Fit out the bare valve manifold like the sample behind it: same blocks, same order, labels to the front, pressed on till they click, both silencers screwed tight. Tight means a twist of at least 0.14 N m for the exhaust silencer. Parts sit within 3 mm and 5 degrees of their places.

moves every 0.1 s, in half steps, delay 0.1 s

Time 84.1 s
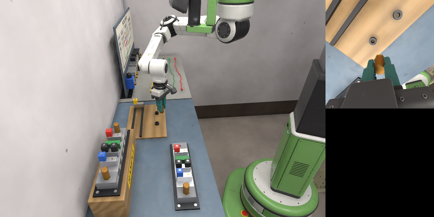C534 R492653470500600500549500587022e509566548

R532500415500424500500
R532500415500424500500
R532498415498424500500e450508415
R534498415498424500500
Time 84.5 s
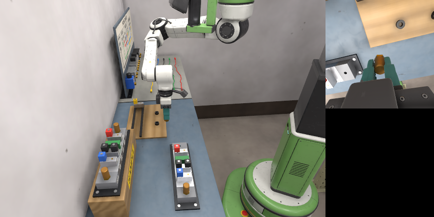C534 R499653452499600500496500600022e495565531

R536500417500424500500
R536500417500424500500
R536502417500426500500
R536514421500426500500
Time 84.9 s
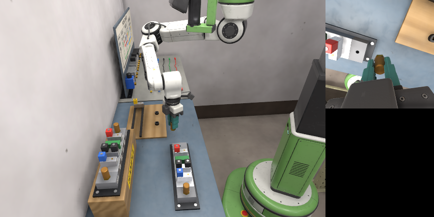C534 R506653434500600500443500582022e485566511

R532526429500430500500
R521534450498452500500
R511536474498474500500
R504524492
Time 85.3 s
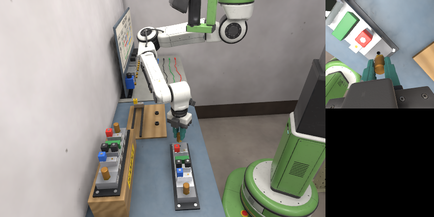C534 R512659421500600500415500552022e481568492

hold
R500498500500500500500
R500498500
hold
R500500500
R500508502
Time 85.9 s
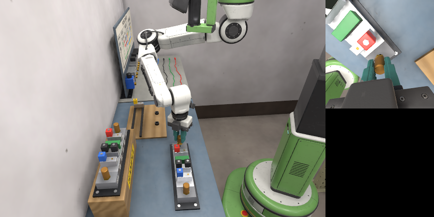C534 R512661421500600499413500550022e481570490

R502516504
R502516502502500500500
R500510500
R500508500
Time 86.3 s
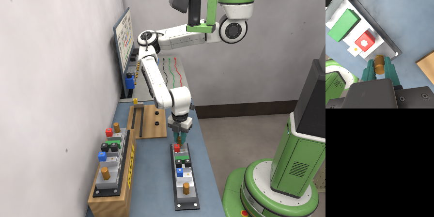C534 R512664421500600500413500550022e482571490

R500508502
hold
hold
R502504498500548500500e506528512
